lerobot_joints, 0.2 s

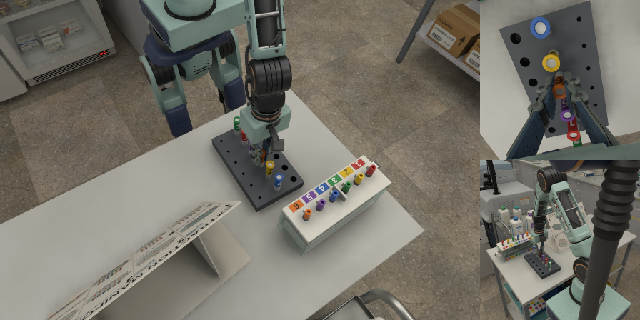R joints -3 38 -14 108 15 36 -18, 497 -69 75, 0 0 -100, -5 -100 0, 14. Torso joints 440. Base. Camera 839 -354 792, -43 28 -86, 54 84 0
{"j1.pos": -3.0, "j2.pos": 37.7, "j3.pos": -14.2, "j4.pos": 108.2, "j5.pos": 14.7, "j6.pos": 36.0, "j7.pos": -17.7, "grip.pos": 10, "t1.pos": 439.6, "forward.pos": 0.0, "left.pos": 0.0, "turn_left.pos": 0.0}

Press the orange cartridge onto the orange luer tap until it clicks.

{"j1.pos": -3.5, "j2.pos": 35.4, "j3.pos": -14.9, "j4.pos": 108.1, "j5.pos": 13.9, "j6.pos": 38.2, "j7.pos": -17.1, "grip.pos": 0, "t1.pos": 439.7, "forward.pos": -0.2, "left.pos": -0.1, "turn_left.pos": 0.0}
